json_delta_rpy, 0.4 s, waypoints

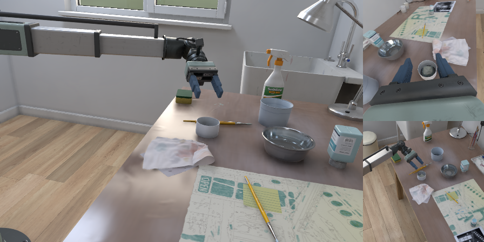R 199 -896 126, -80 -41 -44, -46 89 1, 61. Camera -585 -961 365, 90 16 -40, 21 -98 7

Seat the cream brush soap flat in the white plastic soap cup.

{"arm": {"position": {"x": 13.1, "y": 7.0, "z": 24.6}, "rotation": {"roll": 1.5, "pitch": -2.7, "yaw": 0.1}, "grip": 1.00}}
